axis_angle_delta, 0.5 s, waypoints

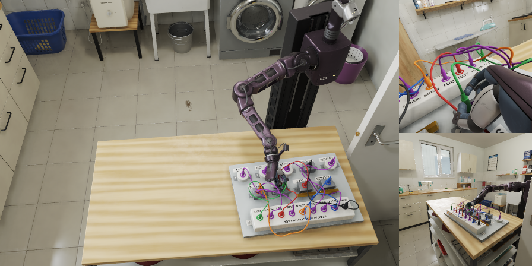R 559 -452 69, 74 39 -55, 50 -86 6, 8, tips 15 24 90, 16 51 91, 6 38 53, -8 36 47, -18 35 43. Base. Camera 1162 -1000 1427, -58 18 -79, 33 94 -3

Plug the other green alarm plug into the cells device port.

position: -0.1 -0.2 1.0; rotation: -0.16 -0.85 0.51 0.5; gripper: 0.8; thumb: -0.1 0.0 0.1; index: -0.1 0.3 0.0; middle: 0.0 0.0 0.9; ring: 0.0 -0.2 0.8; little: 0.0 -0.1 0.5
base: 0.0 0.0 0.0
